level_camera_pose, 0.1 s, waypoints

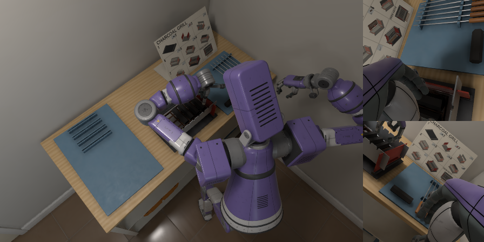R 518 969 655, 0 100 0, -75 0 66, 28, tips 15 25 124, 23 69 125, 6 68 125, -10 40 66. L 129 1043 665, -1 95 -32, -3 -32 -95, 42, tips 15 -19 124, 24 -75 125, 7 -75 125, -10 -40 66. Base. Camera 1222, 1 89 46, 100 -1 0
R629742414500600500425500566028t500500500i500500500m500500500r500500500 L532761416499595468497468405042t500500500i500500500m500500500r500500500 B500500500

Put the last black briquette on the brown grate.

R629742414500600500424501565028 L546761424507594466519465408041
